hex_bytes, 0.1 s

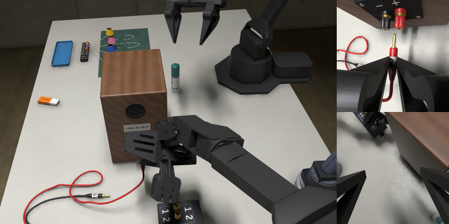R 42 433 728, -14 77 -62, -87 20 45, 66. L -61 607 503, -43 85 31, 90 42 12, 8. Camera 688, -1 67 74, 100 1 0

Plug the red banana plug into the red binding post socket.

800800800800800800000800802809800800800FFF
